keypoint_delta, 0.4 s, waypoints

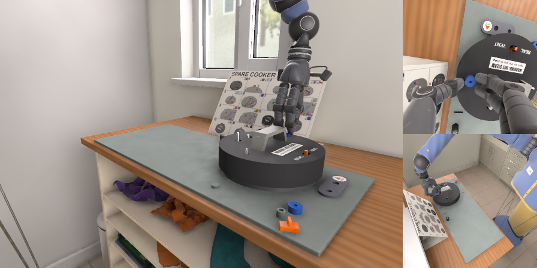R 244 169 677, -10 99 -13, -61 -16 -78, 23, tips 0 -24 176, 15 21 178, -15 22 178. Base. Camera 278, 0 27 96, 100 1 0

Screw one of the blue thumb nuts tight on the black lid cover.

R481500500497499504568503496t500500501i500499500m500500500 B500501500
